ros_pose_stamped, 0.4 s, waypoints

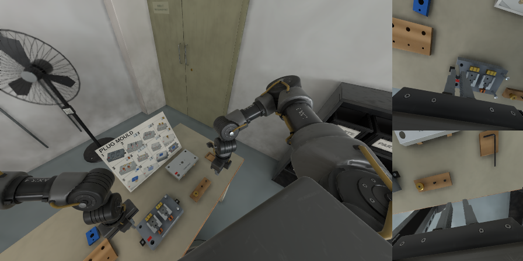R 381 -300 147, 0 0 -100, 42 -91 0, 25. L 351 147 136, 0 0 -100, 41 -91 0, 11. Base. Camera 124 -38 769, 64 -33 -69, -45 -89 0
right_pose: {position: {x: 0.3806, y: -0.3005, z: 0.1474}, orientation: {x: -0.976, y: -0.216, z: 0.000, w: 0.000}}
right_gripper: {position: 0.0250}
left_pose: {position: {x: 0.3507, y: 0.1471, z: 0.1355}, orientation: {x: -0.977, y: -0.211, z: 0.001, w: 0.002}}
left_gripper: {position: 0.0106}
base: {forward: 0.0000, left: 0.0000, turn_left: 0.000}

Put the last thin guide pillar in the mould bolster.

right_pose: {position: {x: 0.3803, y: -0.2998, z: 0.1479}, orientation: {x: -0.976, y: -0.216, z: 0.000, w: 0.000}}
left_pose: {position: {x: 0.3527, y: 0.1310, z: 0.1097}, orientation: {x: -0.977, y: -0.212, z: -0.002, w: 0.000}}
left_gripper: {position: 0.0000}
base: {forward: 0.0000, left: 0.0001, turn_left: 0.000}
